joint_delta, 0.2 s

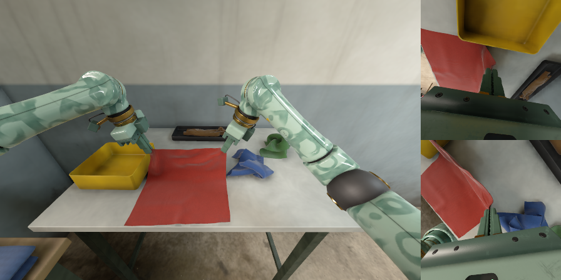R joints 90 15 -45 83 115 -130 -142, 619 -51 968, 19 34 -92, 90 -44 2, 2. L joints 113 44 -82 88 129 -104 -13, 616 212 966, 18 -22 -96, 98 1 18, 2. Torso joints 189. Base. Head 0 32. Camera 226 0 1243, 85 0 -52, 0 -100 0

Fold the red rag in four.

R499533480576538502565499 L513536495581504498546503 B500500500 E499500
